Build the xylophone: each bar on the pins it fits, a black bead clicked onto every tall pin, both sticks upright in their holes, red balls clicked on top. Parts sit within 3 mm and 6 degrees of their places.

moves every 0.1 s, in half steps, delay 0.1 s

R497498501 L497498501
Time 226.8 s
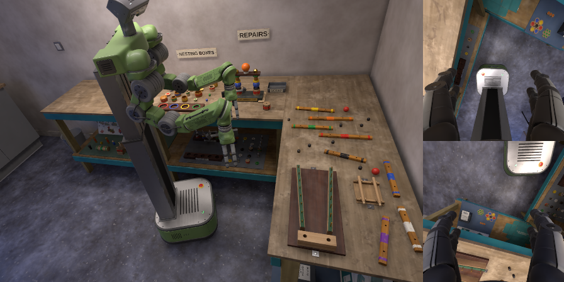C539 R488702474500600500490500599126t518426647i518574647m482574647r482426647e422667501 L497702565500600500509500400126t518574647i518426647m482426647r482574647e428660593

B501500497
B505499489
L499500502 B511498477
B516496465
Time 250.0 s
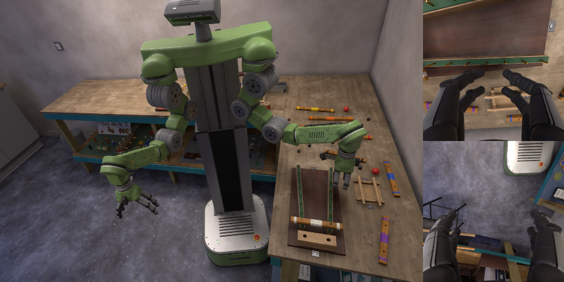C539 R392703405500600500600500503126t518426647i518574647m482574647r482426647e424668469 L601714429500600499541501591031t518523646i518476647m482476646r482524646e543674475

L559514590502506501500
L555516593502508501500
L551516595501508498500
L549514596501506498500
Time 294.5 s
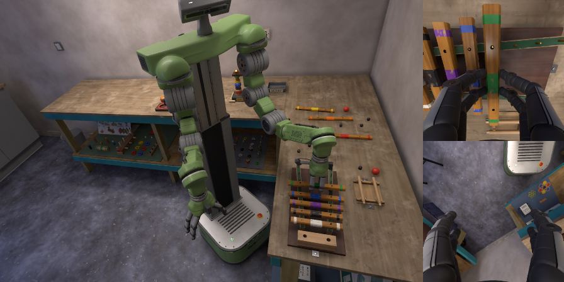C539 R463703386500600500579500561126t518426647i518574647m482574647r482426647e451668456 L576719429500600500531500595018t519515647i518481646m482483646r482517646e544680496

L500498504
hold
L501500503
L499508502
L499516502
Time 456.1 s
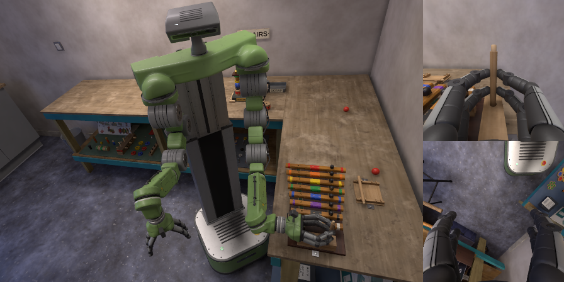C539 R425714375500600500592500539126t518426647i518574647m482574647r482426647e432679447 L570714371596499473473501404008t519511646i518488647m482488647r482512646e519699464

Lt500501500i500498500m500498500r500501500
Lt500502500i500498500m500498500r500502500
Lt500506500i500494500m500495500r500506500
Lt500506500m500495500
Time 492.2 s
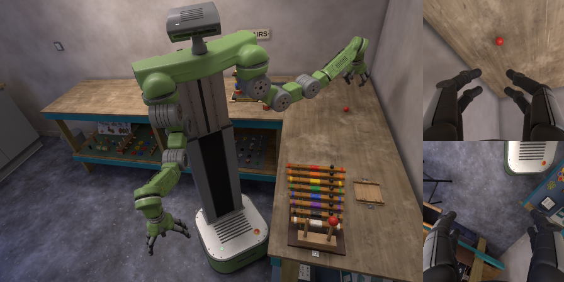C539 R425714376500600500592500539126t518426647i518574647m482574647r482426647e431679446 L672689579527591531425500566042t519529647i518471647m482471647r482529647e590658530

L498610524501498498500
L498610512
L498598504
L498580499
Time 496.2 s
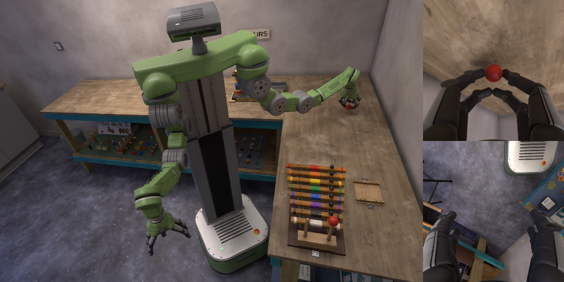C539 R425713376500600500592500539126t518426647i518574647m482574647r482426647e431679446 L671723576529591531427500568026t519521646i518479646m482491642r482506642e583677527

L491476389499518502500
L488482390499518502500
L486484390499518502500
L481484390500518500500
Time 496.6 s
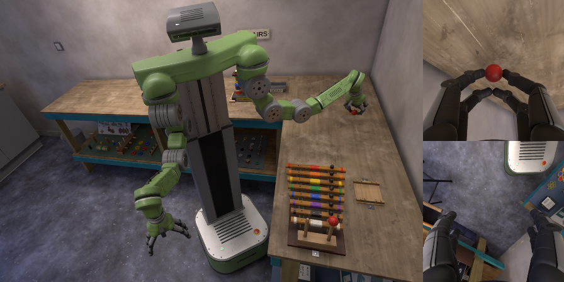C539 R425714375500600500592500539126t518426647i518574647m482574647r482426647e431679446 L669718552533591527436500577026t519521646i518479646m482491642r482506642e578683517

L479482391500518500500
L475482389499518502500
Re500502500 L474482391499518502500e472504458
L471484392499518502500
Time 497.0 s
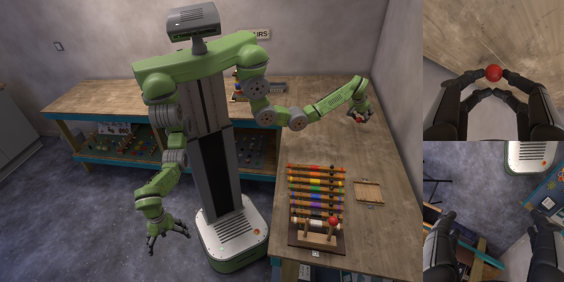C539 R425714375500600500592500539126t518426647i518574647m482574647r482426647e432679447 L665715529536591523447500585026t519521646i518479646m482491642r482506642e572687507

L468484395499518502500
L465484395497518501500
L462482396498516499500
L460482397500516500500
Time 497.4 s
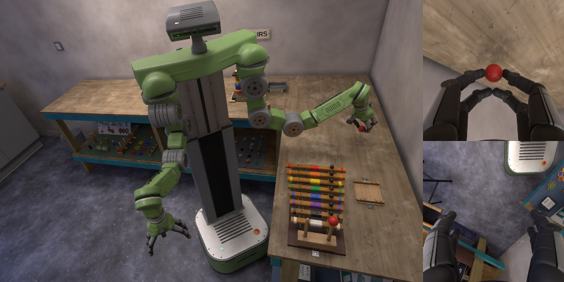C539 R425714375500600500592500539126t518426647i518574647m482574647r482426647e432679447 L658711506538591517458500591026t519521646i518479646m482491642r482506642e566689499

L458482396499518502500
L457482398499518502500
L453482400499518502500
L451482401500518500500
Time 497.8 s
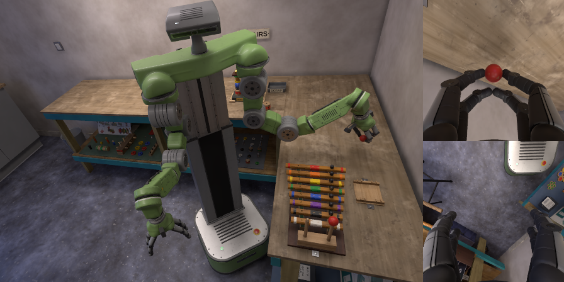C539 R425714375500600500592500539126t518426647i518574647m482574647r482426647e432679447 L649708483540591513470500595026t519521646i518479646m482491642r482506642e560689492

L450482403500516500500
L447484404499516502500
L446482406497518501500
L442482408497518501500
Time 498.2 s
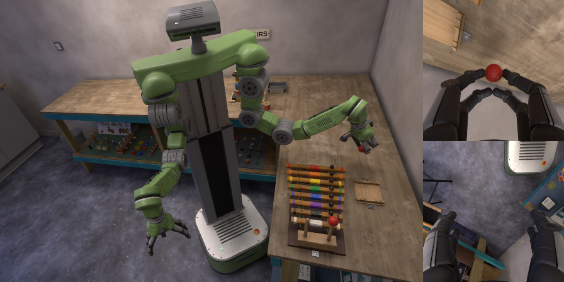C539 R425714375500600500592500539126t518426647i518574647m482574647r482426647e432679447 L638704462541591508482499598026t519521646i518479646m482491642r482506642e555689486

L440482409499518502500
L439482411500518500500
L438482413500518500500
L435484413499518502500
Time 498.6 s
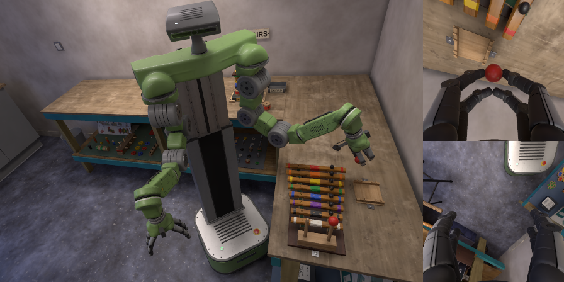C539 R425714375500600500592500539126t518426647i518574647m482574647r482426647e432679447 L625701442542591502496499600026t519521646i518479646m482491642r482506642e550687481

L432482414499518502500
L430482415499518502500
L429482417497518501500
L427480420497518501500
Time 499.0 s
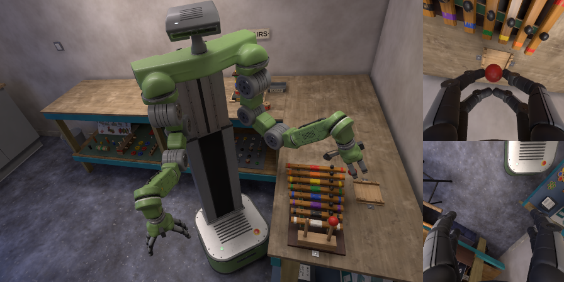C539 R425714375500600500592500539126t518426647i518574647m482574647r482426647e432679447 L610697423542591497509499600026t519521646i518479646m482491642r482506642e545685475

L426480422500518500500
L423480423500520500500
L422482425499520502500
L420482428499518502500
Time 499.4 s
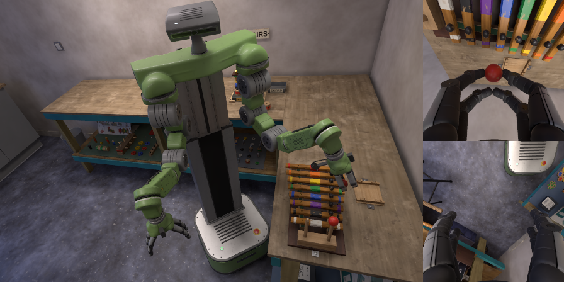C539 R425714375500600500592500539126t518426647i518574647m482574647r482426647e432679447 L594693406541591491523499597026t519521646i518479646m482491642r482506642e541682468

L419480430497520501500
L417480431497520501500
L413480433499520502500
L412480435500520500500
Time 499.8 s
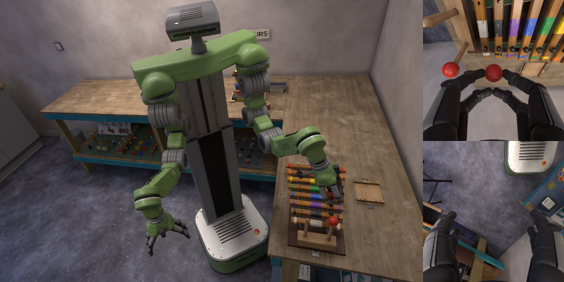C539 R425714375500600500592500539126t518426647i518574647m482574647r482426647e432679447 L576689390539591485536500593026t519521646i518479646m482491642r482506642e536678461

L415480439500520500500
L425482449499518502500
L439484461497514501500
L459488476497510501500
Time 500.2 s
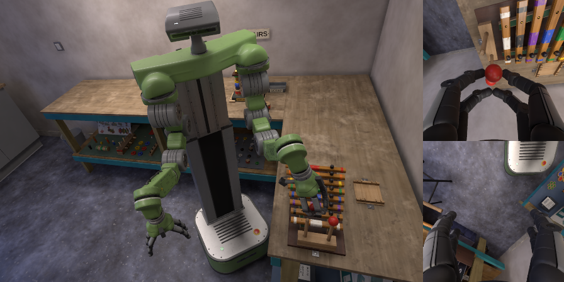C539 R425714375500600500592500539126t518426647i518574647m482574647r482426647e432679447 L559686377537591481548499588026t519521646i518479646m482491642r482506642e530673453

L477494488499506502500
L490498497
hold
hold
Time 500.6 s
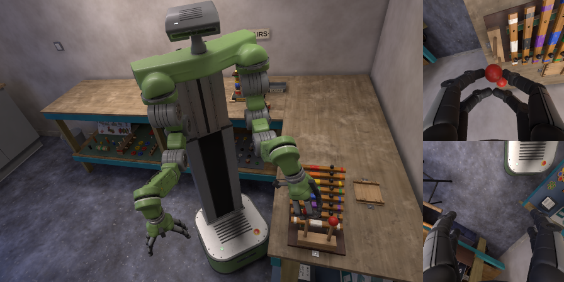C539 R425714375500600500592500539126t518426647i518574647m482574647r482426647e431679447 L554685374536591479551500586026t519521646i518479646m482491642r482506642e527672450

hold
hold
L503498504
L503498506
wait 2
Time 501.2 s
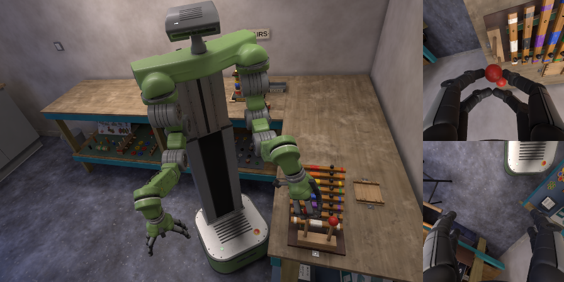C539 R425714375500600500592500539126t518426647i518574647m482574647r482426647e431679447 L554684375536591479551500586026t519521646i518479646m482491642r482506642e528672451

L501500503
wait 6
L503502504
L504508502
L504516502
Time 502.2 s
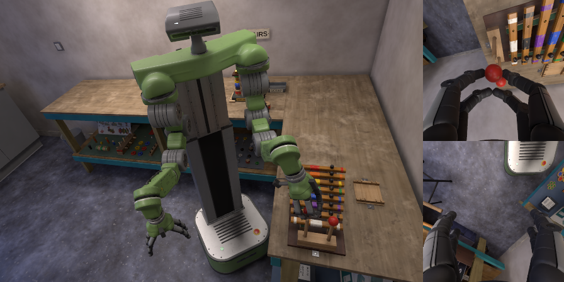C539 R425714375500600500592500539126t518426647i518574647m482574647r482426647e431679447 L555685375536591479551500586026t519521646i518479646m482491642r482506642e528672451

L503520504e501512507
L500524504e499512511
L501524503
L501520503
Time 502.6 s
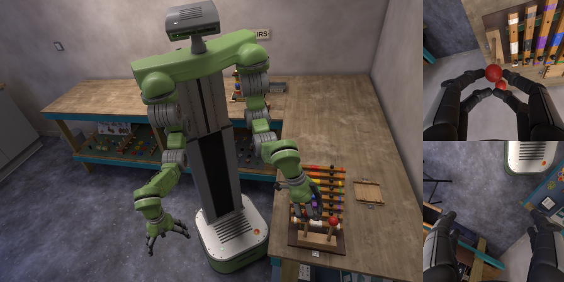C539 R425714375500600500592500539126t518426647i518574647m482574647r482426647e431679447 L555689375536591479551500586026t519521646i518479646m482491642r482506642e528675452

L501514503
L501508503
hold
hold
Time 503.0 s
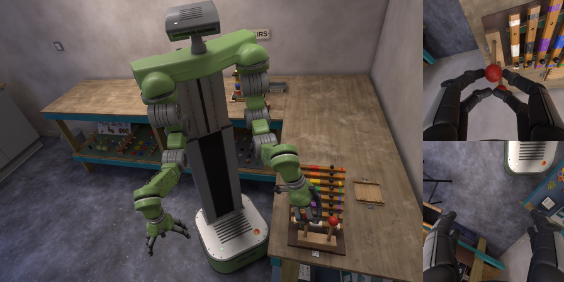C539 R425714375500600500592500539126t518426647i518574647m482574647r482426647e431679447 L555693375536591479551500586026t519521646i518479646m482491642r482506642e528677453

hold
L499502502t500494498i500507498
L501506503t500499500i500501500
L501504503t500501500i500499500m500499500r500501500
Lt500502500i500499500m500498500r500502500
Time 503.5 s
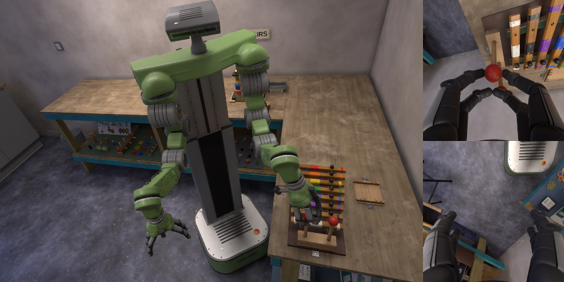C539 R425714375500600500592500539126t518426647i518574647m482574647r482426647e431679447 L555694375536591479551500586027t519521647i518478646m482491642r482506642e528678453

Lt500502499i500498499m500497500r500503500
Lt500503500i500498500m500496501r500504501
Lt500507500i500493500m500487503r500515503
Lt500505500i500495500m500486503r500517503
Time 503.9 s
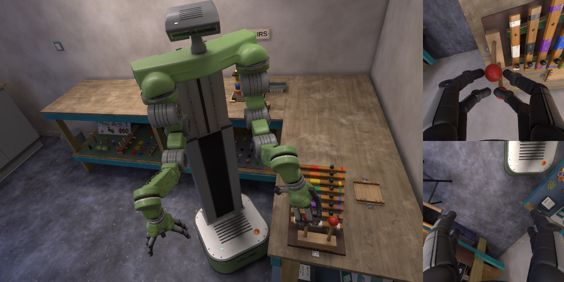C539 R425714375500600500592500539126t518426647i518574647m482574647r482426647e431679447 L555694375536591479551500586032t519524646i518476646m482488642r482509642e528678453

Lt500503500i500497500m500488503r500515503
Lm500493502r500509502
L501500503m500496501
L501512503505500507500r500503501
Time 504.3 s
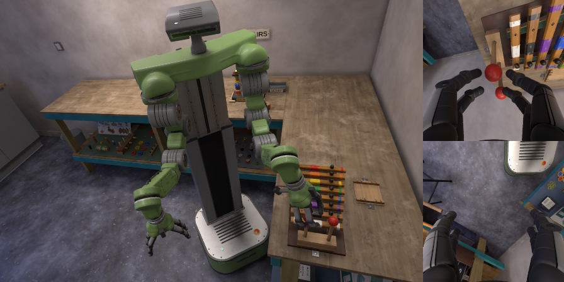C539 R425714375500600500592500539126t518426647i518574647m482574647r482426647e431679447 L555694375536591479551500586042t519529646i518471646m482474646r482526646e528678453

L498528504509500516500m500498500
L498542504514500525500
L498550504517500532500
L501554503520500535500
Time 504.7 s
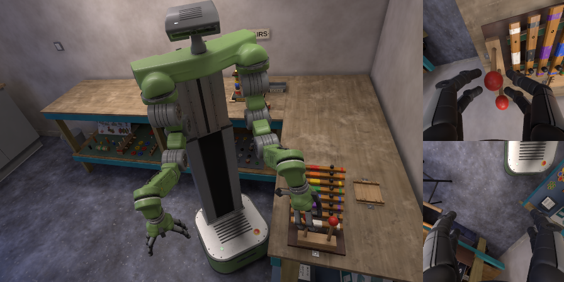C539 R425714375500600500592500539126t518426647i518574647m482574647r482426647e431679447 L554700375526595485551500586042t519529647i518471646m482471646r482529647e530677451

L501552503519500533500
L500542504515502524500
L500534504508500515500
L498528504502500508500
